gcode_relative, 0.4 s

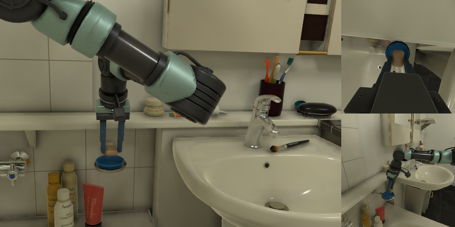R 399 -147 829, 26 0 -97, 1 -100 0, 31. Camera -501 -88 1180, 94 -22 -27, -22 -97 5

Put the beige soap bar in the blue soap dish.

G91 G1 X0.8 Y0.5 Z-2.9 A0.0 B0.0 C-0.3 S0.0
